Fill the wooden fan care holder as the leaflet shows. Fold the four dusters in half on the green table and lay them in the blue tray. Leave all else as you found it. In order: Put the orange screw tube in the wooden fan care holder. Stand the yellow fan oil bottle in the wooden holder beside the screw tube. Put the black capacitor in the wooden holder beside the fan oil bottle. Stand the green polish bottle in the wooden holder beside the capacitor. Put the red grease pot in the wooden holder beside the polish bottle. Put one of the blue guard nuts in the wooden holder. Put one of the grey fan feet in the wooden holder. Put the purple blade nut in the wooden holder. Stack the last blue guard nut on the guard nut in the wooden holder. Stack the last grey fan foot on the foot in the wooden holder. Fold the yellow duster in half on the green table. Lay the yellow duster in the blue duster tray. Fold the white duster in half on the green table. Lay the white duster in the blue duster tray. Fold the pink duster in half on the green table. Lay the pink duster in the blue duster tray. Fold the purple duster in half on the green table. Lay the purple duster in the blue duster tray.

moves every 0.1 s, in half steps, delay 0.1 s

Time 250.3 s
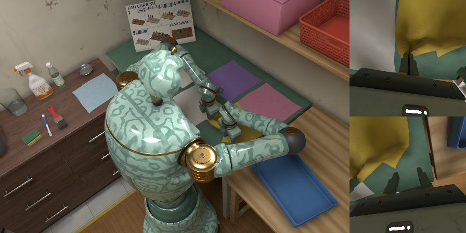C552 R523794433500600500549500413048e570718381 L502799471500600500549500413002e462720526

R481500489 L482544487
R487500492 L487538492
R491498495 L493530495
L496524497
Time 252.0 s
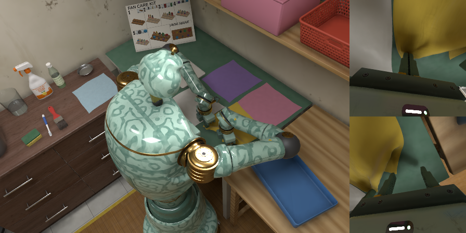C552 R521807435500600500519500402066e568730384 L498811469500600500549500413002e462728524

R500526500500502500500
R500518500
R500512500
R500506500
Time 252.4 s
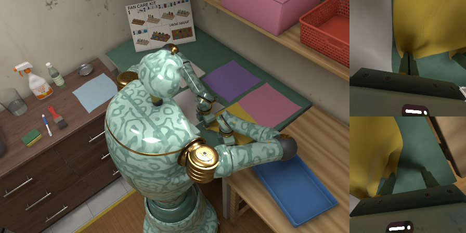C552 R521812435500600500517500402066e567733384 L498811469500600500549500413002e462728524

R500506498500498500500
R504504488500490500500
R507504479498482500500
R510504473498478500500
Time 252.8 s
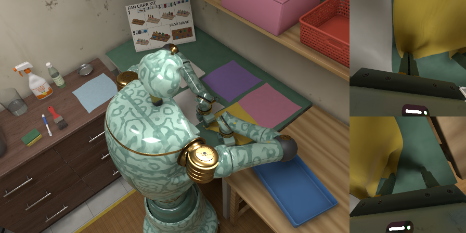C552 R522812434500600501522501403067e568732382 L498811469500600500549500413002e462728524

R510504471496478499500
R510504471496478499500
R508504471496476499500
R508504471496476499500
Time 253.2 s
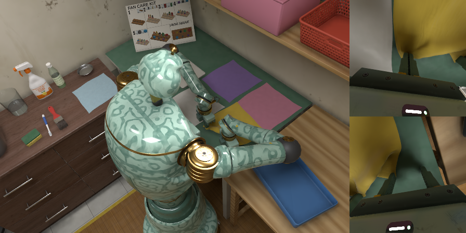C552 R524812430500600501538501407067e569730378 L498811469500600500549500413002e462728524

R509504469496478499500
R508504471496478499500
R510504473496476499500
R508504471496476499500
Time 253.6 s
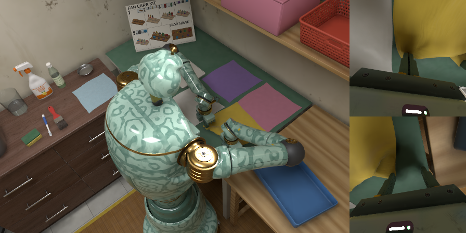C552 R526812425500600502553502415067e571727374 L498811469500600500549500413002e462728524

R508504471496478499500
R508504473496478499500
R508504475496478499500
R505504481496486499500
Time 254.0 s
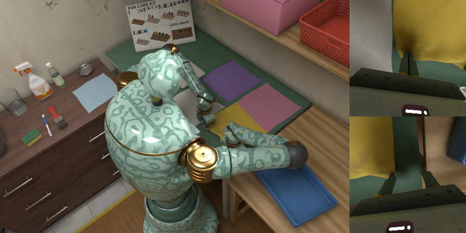C552 R527812421499600502565501424067e571725371 L498811469500600500549500413002e462728524

R502504488496494499500
hold
hold
R501492494
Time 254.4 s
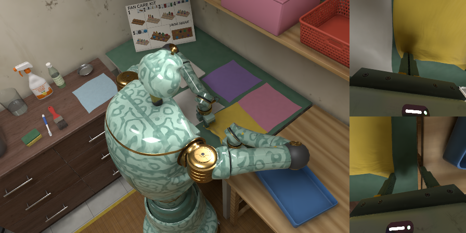C552 R528812419499600501569501428067e572724370 L498811469500600500549500413002e462728524

R499480496496502499482e500494498
R493478507498510498500
R485484518500518498500
R482490528500526500500
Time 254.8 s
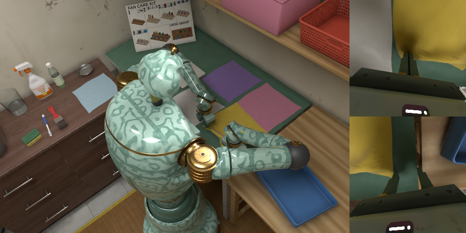C552 R527809420500600500565500424049e572723370 L498811469500600500549500413002e462728524

R479496531500530500500
R477498531500530500500
R479498531500530500500
R479498529500532500500
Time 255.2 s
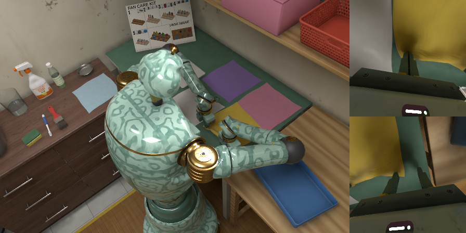C552 R523808427500600500547500412049e570726377 L498811469500600500549500413002e462728524

R479500529500532500500
R480504525502526500500
R485508520502520500500
R492514511
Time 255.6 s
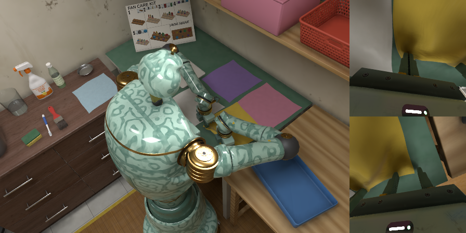C552 R518809433499600500526500403049e567731384 L498811469500600500549500413002e462728524

R497516504
R500516500500500498500
R500512498
R498508500500500500500
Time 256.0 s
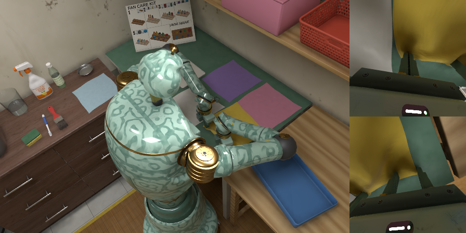C552 R518812434500600500525500403049e567733384 L498811469500600500549500413002e462728524

R498506500
hold
hold
R500498498
R498490500498500500492
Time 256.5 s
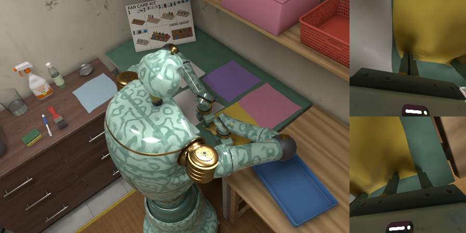C552 R518812434500600501525501403049e567733384 L498811469500600500549500413002e462728524

R491490503
R485494506500500500500
R487502504
R496508501
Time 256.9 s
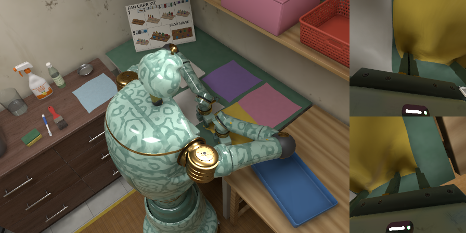C552 R516811434500600500524500403041e566733386 L498811469500600500549500413002e462728524

R500512498
R500510498500500500503
hold
hold
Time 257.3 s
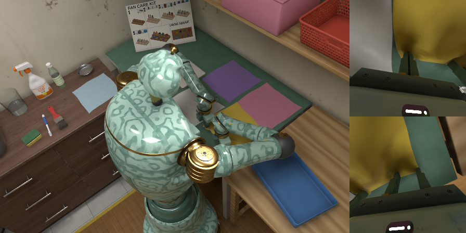C552 R516812434500600500524500403043e566734386 L498811469500600500549500413002e462728524

hold
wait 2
R500506500500500500490
R500506500500500500490
hold
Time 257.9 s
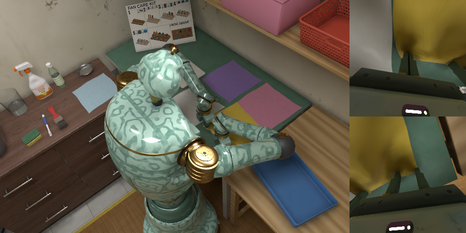C552 R516812434500600501524501403034e566734386 L498811469500600500549500413002e462728524

R500506498498500500500
R500506498498500500494
hold
hold
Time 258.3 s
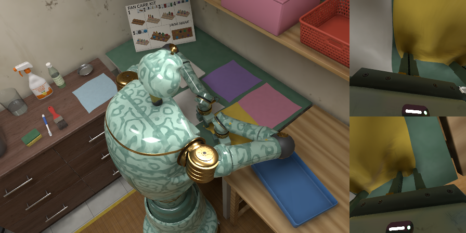C552 R516812435500600501524501403028e566734386 L498811469500600500549500413002e462728524

hold
R500506498498500500493
hold
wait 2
R501506496500500500495
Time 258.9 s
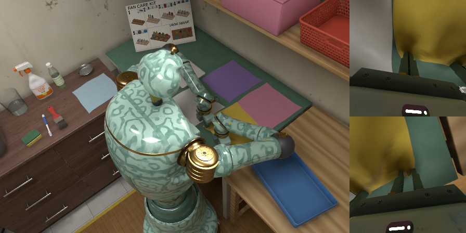C552 R516812435500600500524500403022e566734386 L498811469500600500549500413002e462728524

hold
R501506496498500500500
hold
R501506496498500500494
